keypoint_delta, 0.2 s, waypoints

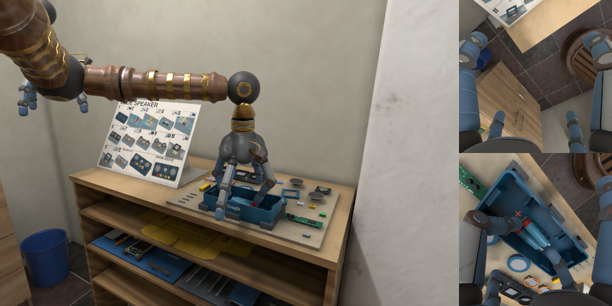R 37 319 651, 1 100 0, -89 1 46, 67, tips 0 -44 177, 125 0 173, 1 43 176, -125 0 172. L -568 111 874, 0 100 0, 95 0 -30, 195, tips 0 110 179, 110 0 179, 0 -110 179, -110 0 179. Camera 373, 0 29 96, 100 -1 0

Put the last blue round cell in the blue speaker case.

R500499501504499497496499501t500500500i516500489m499501500r482500488 L500500500501500500501500500
